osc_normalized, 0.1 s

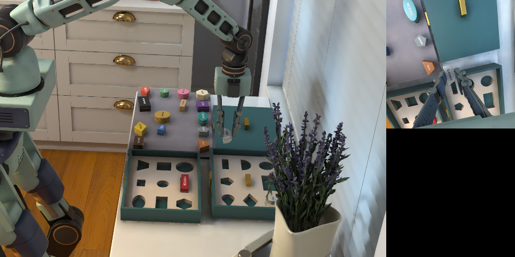R 597 113 95, 0 1 -100, 100 4 0, 25. Base. Camera 466 -1461 1015, 2 86 -51, 100 1 5

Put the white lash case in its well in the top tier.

[0.082, -0.112, -0.006, -0.006, 0.002, -0.005, 0.70, 0.000, 0.000, 0.000]
